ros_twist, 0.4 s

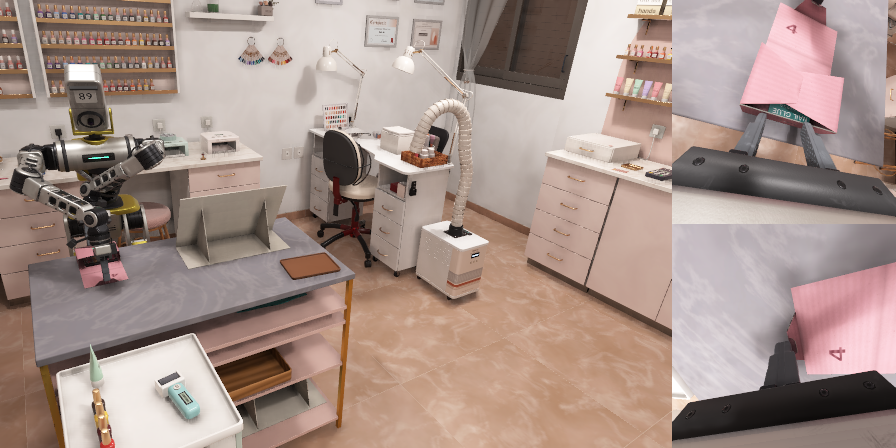R 602 -56 36, 23 1 -97, -97 -5 -23, 0. L 331 -60 47, 59 -4 -81, 11 -99 13, 49. Base. Camera 2180 -104 898, -78 47 -41, 49 87 6

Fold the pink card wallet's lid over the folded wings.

right_twist: {linear: {x: -0.040, y: -0.001, z: -0.005}, angular: {x: 0.00, y: 0.00, z: 0.00}}
right_gripper: {position: 0.000}
left_twist: {linear: {x: 0.000, y: 0.000, z: 0.000}, angular: {x: 0.00, y: 0.00, z: 0.00}}
left_gripper: {position: 0.049}
cmd_vel: {linear: {x: 0.000, y: 0.000}, angular: {z: 0.000}}
